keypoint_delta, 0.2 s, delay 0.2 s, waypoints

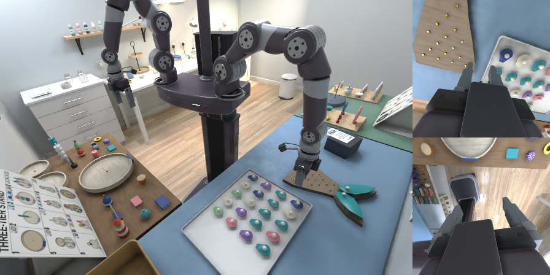R -433 389 884, 0 100 0, -83 0 56, 94. L 329 608 529, 1 100 0, -64 0 -77, 38. Base. Camera 1489, -4 58 81, 100 8 0

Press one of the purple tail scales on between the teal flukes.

R499500500500501499500501499 L413503523500500501500500502 B500500499
